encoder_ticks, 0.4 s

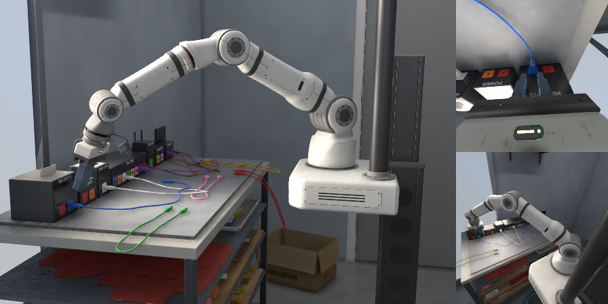R joints -37 55 64 -17 45 47, 690 422 93, 36 1 -93, -1 100 0, 23. Torso joints 546. Base. Camera -19 1758 434, 22 -96 -17, -97 -23 0
1623,2679,2777,1850,2555,2587,23,546,0,0,2048

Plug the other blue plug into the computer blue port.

1673,2553,2951,1871,2509,2526,27,546,0,0,2048
